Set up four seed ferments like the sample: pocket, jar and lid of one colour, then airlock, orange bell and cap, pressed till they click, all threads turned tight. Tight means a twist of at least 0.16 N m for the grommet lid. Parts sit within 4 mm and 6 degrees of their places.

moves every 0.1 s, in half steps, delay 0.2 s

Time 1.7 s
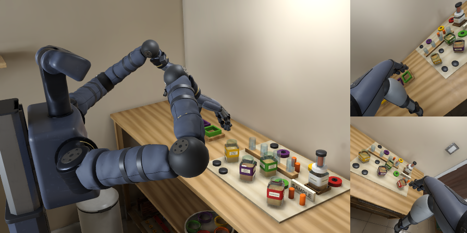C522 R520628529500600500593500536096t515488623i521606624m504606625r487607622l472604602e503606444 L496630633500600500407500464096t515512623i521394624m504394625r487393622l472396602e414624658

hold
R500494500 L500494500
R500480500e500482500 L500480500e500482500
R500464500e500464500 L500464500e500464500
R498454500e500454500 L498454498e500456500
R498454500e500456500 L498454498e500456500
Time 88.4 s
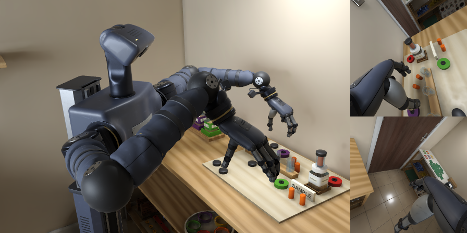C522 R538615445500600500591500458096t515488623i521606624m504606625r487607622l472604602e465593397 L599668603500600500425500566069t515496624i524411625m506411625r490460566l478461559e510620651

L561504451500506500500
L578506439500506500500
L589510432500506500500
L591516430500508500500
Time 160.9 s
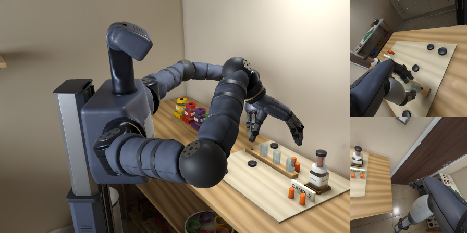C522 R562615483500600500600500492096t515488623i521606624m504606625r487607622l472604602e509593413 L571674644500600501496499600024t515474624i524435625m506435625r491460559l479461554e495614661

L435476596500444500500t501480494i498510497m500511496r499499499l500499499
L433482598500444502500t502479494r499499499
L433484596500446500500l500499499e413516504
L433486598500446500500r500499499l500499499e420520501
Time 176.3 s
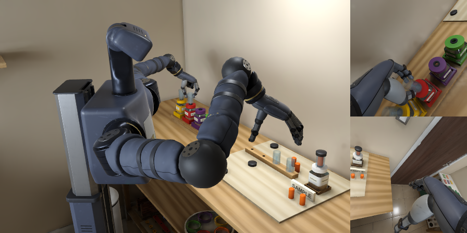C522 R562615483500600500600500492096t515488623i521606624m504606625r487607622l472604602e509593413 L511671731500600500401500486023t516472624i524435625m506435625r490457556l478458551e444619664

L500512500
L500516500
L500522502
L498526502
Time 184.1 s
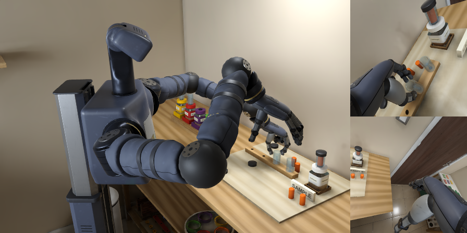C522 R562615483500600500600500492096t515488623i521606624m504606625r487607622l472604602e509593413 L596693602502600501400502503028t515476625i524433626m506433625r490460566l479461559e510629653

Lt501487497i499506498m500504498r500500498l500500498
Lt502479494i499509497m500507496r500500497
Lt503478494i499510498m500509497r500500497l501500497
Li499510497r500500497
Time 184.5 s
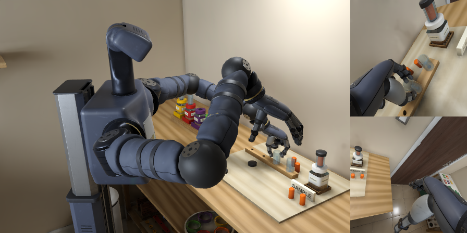C522 R562615483500600500600500492096t515488623i521606624m504606625r487607622l472604602e509593413 L597694602502600501400502503026t515475624i524434625m506435625r490460566l479461559e510629653

Lr500500497l501499498
L500498500i498511497r500500497l500500498
L500480500r500500497l500500498
L498454504t502482495i498509498m500507498r500500497l500500498
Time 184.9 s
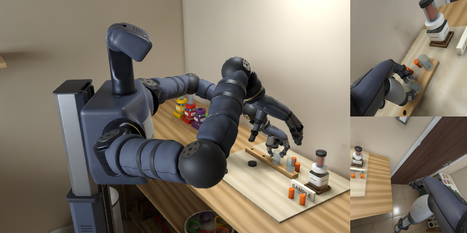C522 R562615483500600500600500492096t515488623i521606624m504606625r487607622l472604602e509593413 L596694602502600501400502503024t515474624i524435625m506435625r490460562l480461556e510629653

L488428517500502500500t501486496i499508498m500506498l500499498
L475418536500506500500r500499498l500499498
L458426562500506500500
L442448583498506502500t501484496l500499499
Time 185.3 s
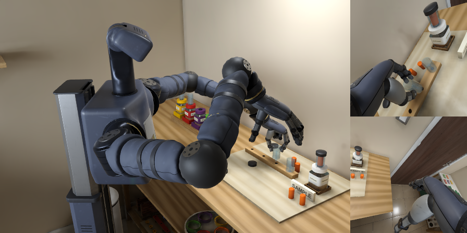C522 R562615483500600500600500492096t515488623i521606624m504606625r487607622l472604602e509593413 L595683604502600501400502504025t515474624i524434626m506435625r491460558l479460553e505624656

L435466594498506502500t502482495i498510497m500508497r499499499
L435474596500504502500t502480495i498511497l500499499
L435476596500504502500t502482495i499510497r499499499
L433478596500506502500t501486497i499508498m499506498r500499499
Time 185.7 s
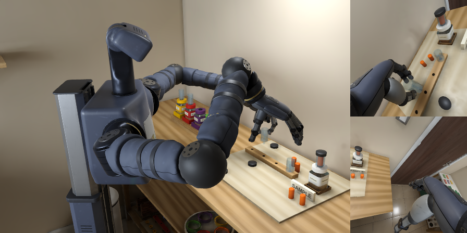C522 R562615483500600500600500492096t515488623i521606624m504606625r487607622l472604602e509593413 L583673623502600500400502508024t515474624i524434625m507435625r490459557l478459551e485618665

L433478598500506502500r500498499
L433478598500506500500
L435478598500506500500t501485496e420488499
L435478598500506502500
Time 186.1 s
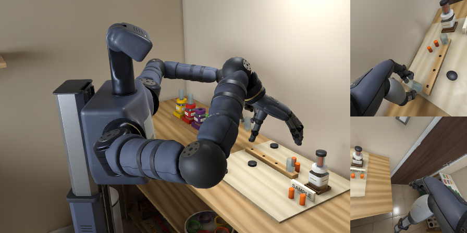C522 R562615483500600500600500492096t515488623i521606624m504606625r487607622l472604602e509593413 L568668644501600500401501512025t515474624i524434625m506435625r490457556l478458551e465612667

L435478596500506502500
L433478596500506500500
L433478598500506500500
L433478598500506500500
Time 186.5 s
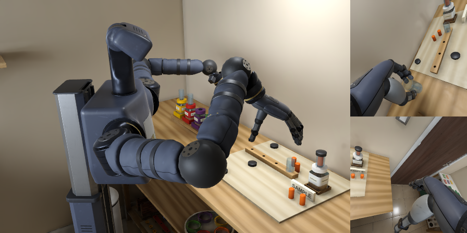C522 R562615483500600500600500492096t515488623i521606624m504606625r487607622l472604602e509593413 L554663665501600500401501516025t515474624i524434626m506435625r490457556l478458551e450610665

L435478596502506500500e470514493
L435478596502506502500
L435480598500506502500
L435486596500506500500
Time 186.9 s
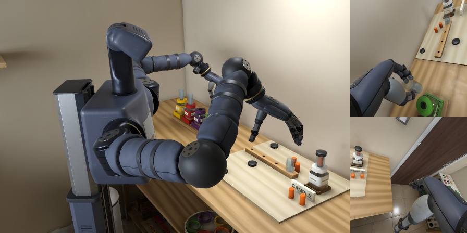C522 R562615483500600500600500492096t515488623i521606624m504606625r487607622l472604602e509593413 L540658686501600500402501520025t515474624i524434626m506435625r490457556l478458551e443612664

L440508587502504500500
L449532574502504502500t501484495i499509497m500507497
L470544543t501486497i499508498m500506498
L491544515500502500500
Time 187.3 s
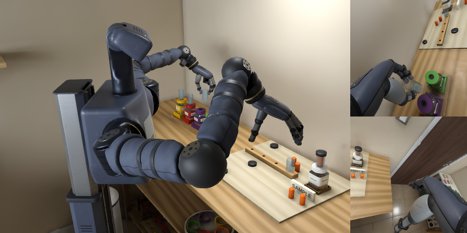C522 R562615483500600500600500492096t515488623i521606624m504606625r487607622l472604602e509593413 L526658706501600500403501524025t515474624i524434626m506435625r490457556l478458551e445614664

L500530502t501486496
L500512500
hold
L500502500
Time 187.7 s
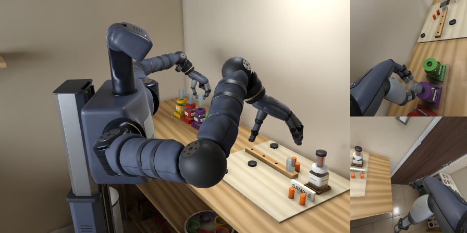C522 R562615483500600500600500492096t515488623i521606624m504606625r487607622l472604602e509593413 L524666710501600500403501525025t515474624i524434626m506435625r490457556l478458551e446615664

hold
hold
Lt501483495i498510497m500507497
L498500498t502476493i498513496m500510496
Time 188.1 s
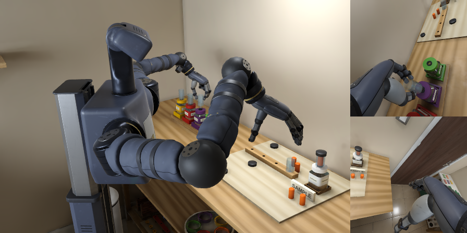C522 R562615483500600500600500492096t515488623i521606624m504606625r487607622l472604602e509593413 L524666710501600500403501525025t515474624i524434626m506435625r490457556l478458551e446615664

L498504496i498514496m500511496
L498508498t502475492
L498510500
L500510500
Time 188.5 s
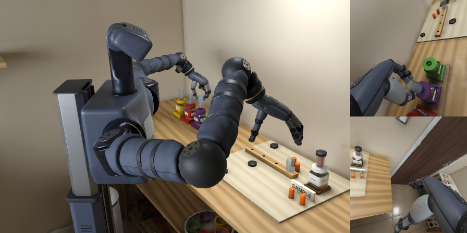C522 R562615483500600500600500492096t515488623i521606624m504606625r487607622l472604602e509593413 L524667710501600500403501525024t515474624i524434625m506435625r490457556l478458551e445615664

L500512500
L500512500
L500510500
L500510500
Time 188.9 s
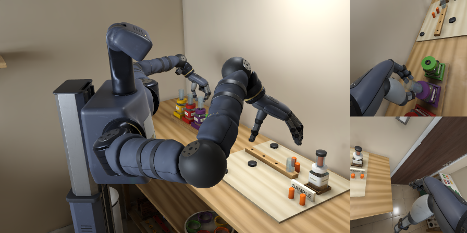C522 R562615483500600500600500492096t515488623i521606624m504606625r487607622l472604602e509593413 L523669710501600500403501525024t515474624i524434626m506435625r490457556l478458551e445616664

L500512500
L500512500
L500514500t503471490i498516495m499513495
L502518500t503468488i498517494m499514494
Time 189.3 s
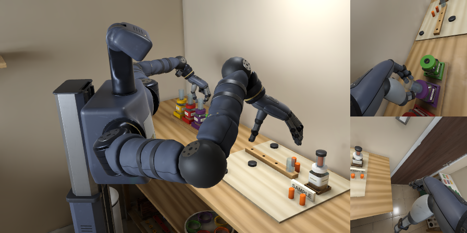C522 R562615483500600500600500492096t515488623i521606624m504606625r487607622l472604602e509593413 L523671710501600500403501525024t515474624i524435625m506435625r490457556l478458551e445616664

L502522500t504465485i497519493m499515493
L500524502
L500528502i497518494m500515494
L502532502
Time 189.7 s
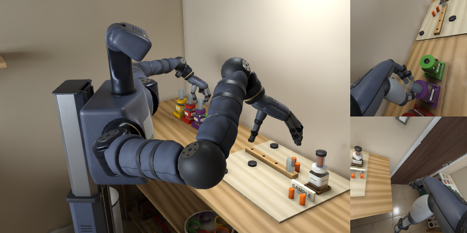C522 R561615482500600500600500492096t515488623i521606624m504606625r487607622l472604602e509593413 L523672709501600500403501525023t515474624i524435625m505436624r490457556l478458551e445616664

L502536502
L504504504500500502500
L502504504
hold
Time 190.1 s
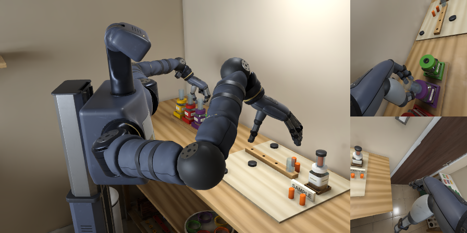C522 R561615482500600500600500492096t515488623i521606624m504606625r487607622l472604602e509593413 L523672709502600500403502525023t514474624i524436625m505437624r490457556l478458551e445616664

hold
hold
hold
hold
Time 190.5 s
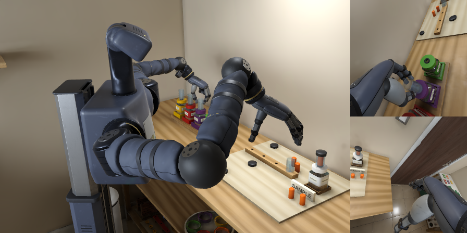C522 R561615482500600500600500492096t515488623i521606624m504606625r487607622l472604602e509593413 L523672710502600500403502525023t515474624i524436625m505437624r490457556l478458551e445616664

hold
hold
L502502502500500500500
hold
hold
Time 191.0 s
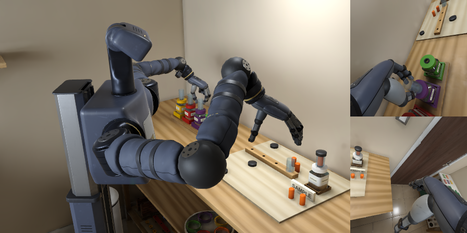C522 R562615482500600500600500492096t515488623i521606624m504606625r487607622l472604602e509593413 L524672710502600500403502525023t515474624i524436625m505437624r490457556l478458551e445616664

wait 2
L500500500500500500500
hold
Lt503464486m500515493
hold
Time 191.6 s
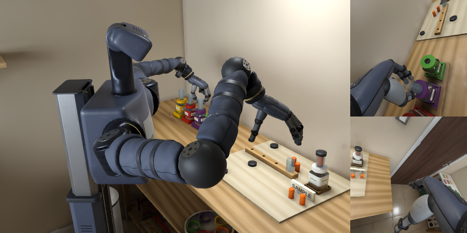C522 R562615483500600500600500492096t515488623i521606624m504606625r487607622l472604602e509593413 L524672710502600500403502525023t515474624i524436625m505437624r490457556l478458551e445616664

L500502500t502478493i498511496m500509496
L498506500500504502500t500496499i500502499m500502499
L498510498500504504500t500501500i500499500m500499500
Lt500502499i500498500m500497500
Lt500502499i500496500m500496500
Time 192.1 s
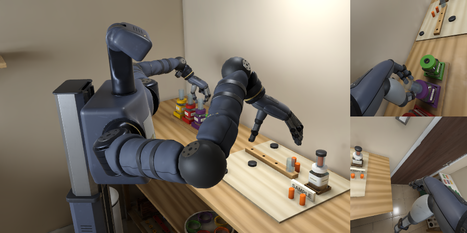C522 R562615482500600500600500492096t515488623i521606624m504606625r487607622l472604602e509593413 L523672710501600500404501526026t515477624i524435625m505437624r490457556l478458551e446616664

L502498502t500504500i500494500m500493500r500501501l500501501
L500484500502498500500t500508501i500490501m501490501r500501502
L500466498t500506501i500492500r500502506l500501504
L503448492t500503501m501495501r500501504
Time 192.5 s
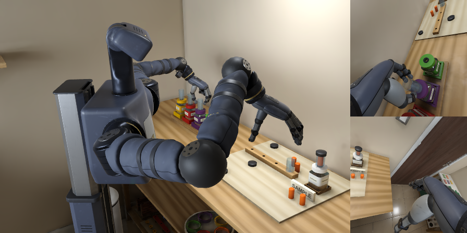C522 R562615483500600500600500492096t515488623i521606624m504606625r487607622l472604602e509593413 L524672710500600500403500526038t514481624i524428625m505429625r490458557l478459551e445616664

L514432475r500503504l501501506
L530432453500502500500t501499500r500501505
L549456428l501501504
L560484411r500499503
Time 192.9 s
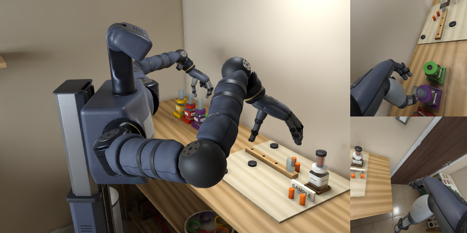C522 R562615483500600500600500492096t515488623i521606624m504606625r487607622l472604602e509593413 L527659705500600501403500526046t515484625i524423625m506424626r490461563l479460557e444613664

L565500404500502500500
L565508404
L565510404498502500500
L565508404498502500500
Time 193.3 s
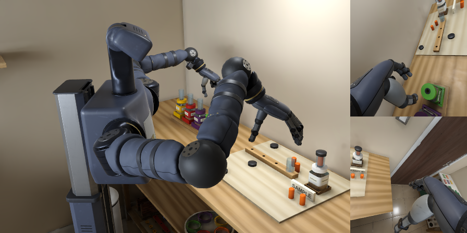C522 R562615483500600500600500492096t515488623i521606624m504606625r487607622l472604602e509593413 L540657685500600501404500527045t515483624i524423625m506424626r490460566l479461559e445611664

L563508403
L563510403500502500500
L563510403
L565508404500502498500
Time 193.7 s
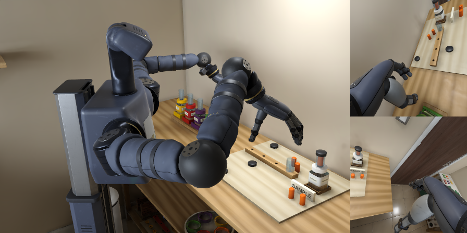C522 R562615483500600500600500492096t515488623i521606624m504606625r487607622l472604602e509593413 L554659663500600501404499528045t515483624i524423625m506424626r490460566l479461559e453610666

L565510404
L563510403498502500500
L563508403
L565508404500502500500
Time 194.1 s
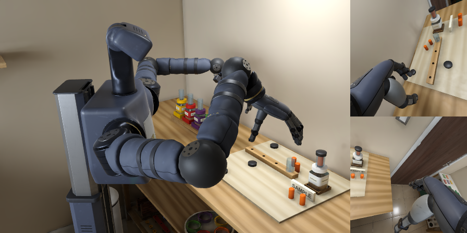C522 R562615483500600500600500492096t515488623i521606624m504606625r487607622l472604602e509593413 L568661642500600500405500530045t515483624i524423625m506424626r490460566l479461559e468612667

L563510403
L563508403500502498500
L563508403e593512476
L565510404500502500500
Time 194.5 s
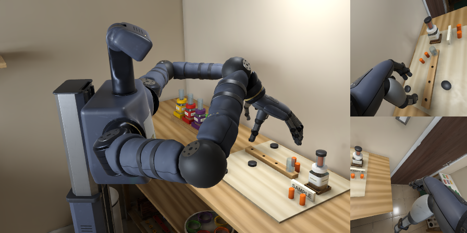C522 R562615483500600500600500492096t515488623i521606624m504606625r487607622l472604602e509593413 L582663621500600500405500531045t515483624i524423625m506424626r490460566l479461559e487617664

L565510406
L563518405500502500500
L561528407
L554544417
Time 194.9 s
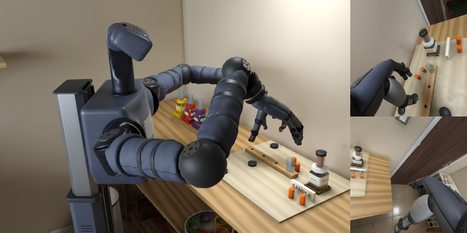C522 R562615483500600500600500492096t515488623i521606624m504606625r487607622l472604602e509593413 L596666601500600500405499532045t515483624i524423625m506424626r490460566l479461559e508620655

L542566434500502498500
L530574455
L514568479
L504548496e507510493
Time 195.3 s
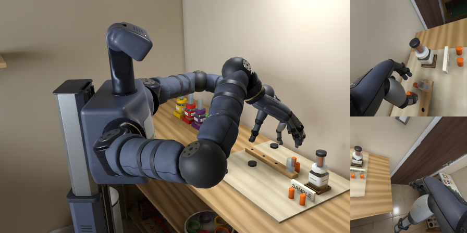C522 R562615482500600500600500492096t515488623i521606624m504606625r487607622l472604602e509593413 L605679585500600501406500533045t515483624i524423625m506424626r490460566l479461559e521626645

L500524502e500502500
L500504500
hold
hold
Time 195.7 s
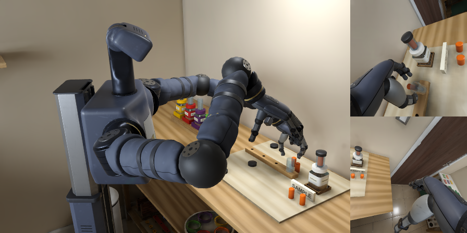C522 R562615483500600500600500492096t515488623i521606624m504606625r487607622l472604602e509593413 L606685585500600501406500533045t515483624i524423625m506424626r490460566l479461559e521628644

L500514500t500495500i500504500m500505500
L500530500
L500538500t500495500i500504500m500505500
L500536500t500496500i500504500m500505500
L500526500t500496500i500504500m500505500
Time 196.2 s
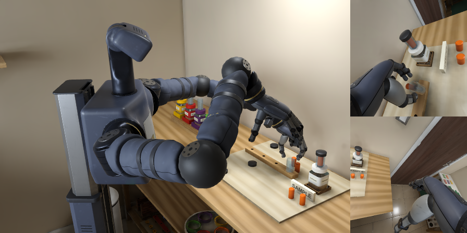C522 R562615483500600500600500492096t515488623i521606624m504606625r487607622l472604602e509593413 L606689585500600500406500533037t515479624i524426625m506428626r490460566l479461559e522630643

L498516500t500496500i500504500m500506500
L500506500t500496500i500504500m500506500
Lt500501500i500504501m501500500
Li500504500
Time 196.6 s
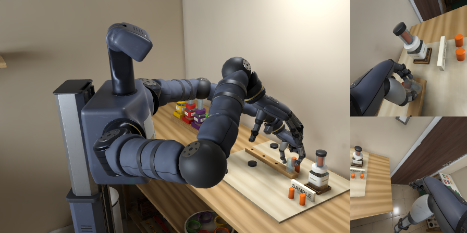C522 R562615483500600500600500492096t515488623i521606624m504606625r487607622l472604602e509593413 L606694585500600501406500533028t515476625i524431625m506434626r490460566l479461559e522632643

L498502500i500505500
Lt500498499i500502499m500502499
Lt500489498i499504499m499506498r500500499l500500499
L500498502t501487498i499504499r500500497l500500497
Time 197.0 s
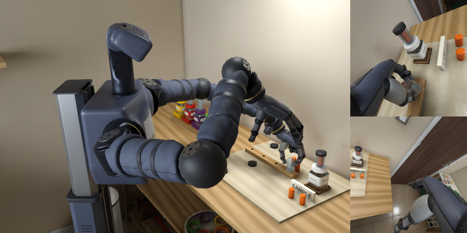C522 R562615483500600500600500492096t515488623i521606624m504606625r487607622l472604602e509593413 L606694585500600500406500533028t515477625i524436626m507433626r490460566l479461559e522632643

L500478500t501488498i499505499m500505498l501500497
L500454502t501487497i499507498m500506498r500500497
L491430515t501485496i499508497m500508497r500500497l501499498
L477418532500502500500l500500498
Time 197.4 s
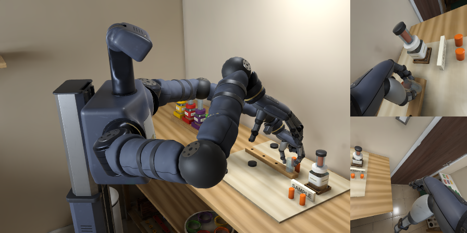C522 R562615483500600500600500492096t515488623i521606624m504606625r487607622l472604602e509593413 L606691585500600500406500533025t515475624i524435626m506434625r490460563l479461557e521630644

L458426558i499507498r500500497l500500498
L444446579t501484496i498508498l500500498
L437464591500502502500t502482495i498509498m500509497r500499497l500499498e416466557
L435474592t502480494i498510497m500510496l500499498
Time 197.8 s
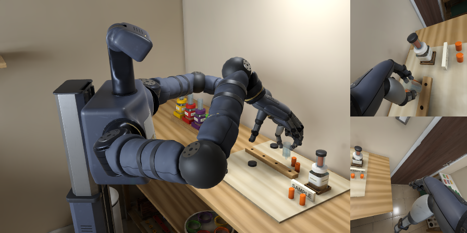C522 R562615482500600500600500492096t515488623i521606624m504606625r487607622l472604602e509593413 L600676594501600501406500534024t515474624i524436625m506435625r490460560l479461554e511624653

L435478594498502500500t502479494i498511497
L435478592r499499498l500499499
L435478594500502502500t501483495i499509497m499509496l500499499
L435478594t501486497i499508498m499507498r500499499
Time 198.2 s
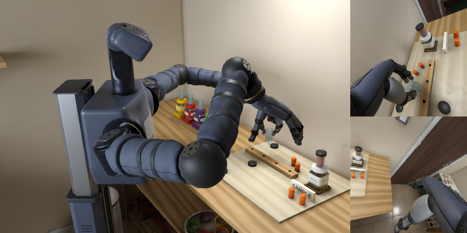C522 R562615483500600500600500492096t515488623i521606624m504606625r487607622l472604602e509593413 L586670614501600500406501535024t515474624i524436625m507435625r490459557l479460552e490618663

L435478594500502502500t501484495m499508497r500498499l500499499
L435478592500502500500t501485496i499507498m500507498
L435478594500502500500
L435478594
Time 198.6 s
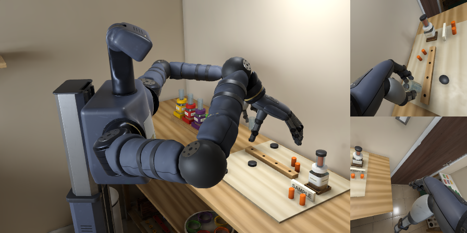C522 R562615483500600500600500492096t515488623i521606624m504606625r487607622l472604602e509593413 L572665635500600500407500537024t515474624i524436625m506435625r490457556l478458551e471614667

L435478594500502502500
L437478595e440494494
L435478592500502500500e446500493
L435478592e451500491
